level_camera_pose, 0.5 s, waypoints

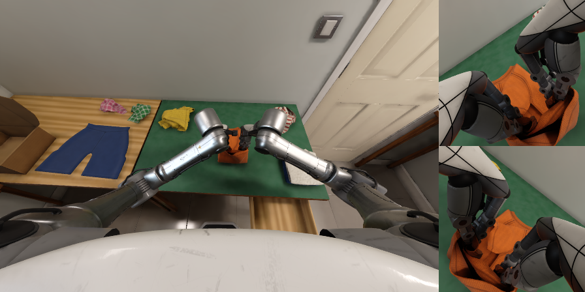R 111 571 381, -11 97 -23, -22 20 96, 0, tips 17 41 135, 25 54 136, 5 57 135, -11 51 131. L 25 570 382, 11 97 -23, -21 -20 -96, 0, tips 18 -46 135, 26 -55 136, 5 -57 134, -11 -51 131. Base. Head 0 56. Camera 1498, 0 83 56, 100 0 0
R528643345489597477478520596000t500500500i500500500m500500500r500500500 L506643345511597477479480404000t500500500i500500500m500500500r500500500 B500500500 E500500

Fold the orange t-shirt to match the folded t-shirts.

R528642363487594467481530593000t506541479i493477489m501491495r500501500 L505641363513593467482469406000t505462479i493523489m500508496
